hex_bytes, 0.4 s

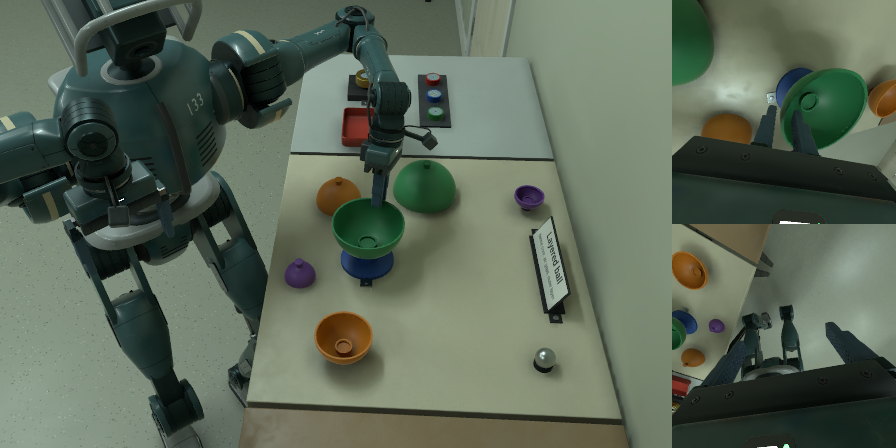R -308 701 666, 0 100 0, -80 0 -61, 110. L 72 925 1006, -9 96 -28, -33 -29 -90, 22. Base. Camera 1039, -1 70 71, 100 2 0

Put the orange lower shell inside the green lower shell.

80080080080080080000085EA3E71C8B87F57B1B9D800800800
